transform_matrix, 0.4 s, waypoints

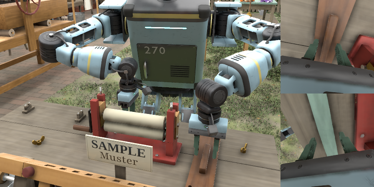R 352 -119 41, 0 0 -100, 99 -13 0, 62. L 556 180 48, -1 0 -100, -14 -99 0, 46. Base. Camera 1338 129 581, -90 -18 -39, -19 98 -1
right matrix: 0.131 0.991 -0.001 0.352 0.991 -0.131 -0.005 -0.119 -0.005 0.000 -1.000 0.041; gripper: 0.062
left matrix: 0.990 -0.138 -0.009 0.556 -0.138 -0.990 -0.001 0.180 -0.008 0.002 -1.000 0.048; gripper: 0.046
base: 0.000 0.000 0.000

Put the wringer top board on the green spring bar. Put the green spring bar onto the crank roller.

right matrix: 0.132 0.991 -0.003 0.352 0.991 -0.132 0.000 -0.120 0.000 -0.003 -1.000 0.015; gripper: 0.016
left matrix: 0.990 -0.137 -0.003 0.556 -0.137 -0.991 0.000 0.180 -0.003 0.000 -1.000 0.030; gripper: 0.000
